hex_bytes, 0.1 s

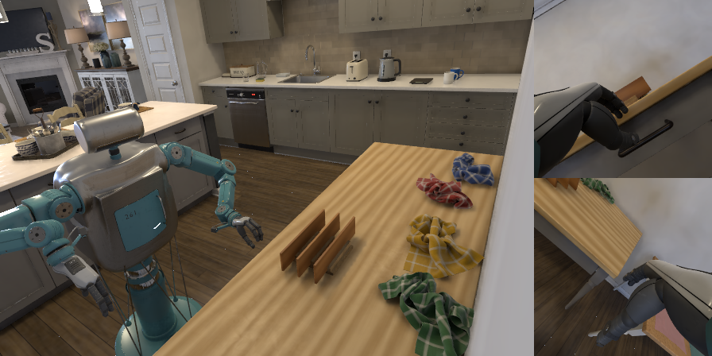R -529 633 679, 0 100 0, 82 0 -58, 96, tips 15 -12 123, 21 106 124, 4 106 125. L -132 780 1085, 47 60 -65, -51 78 36, 42, tips 15 -19 124, 21 -75 125, 4 -75 126. Base. Camera 1616, -5 43 90, 99 11 0

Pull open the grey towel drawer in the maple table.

8008008008008008000008008008008008008008008008007CB83B88C83E80780090C800800800800800800800800800800800800
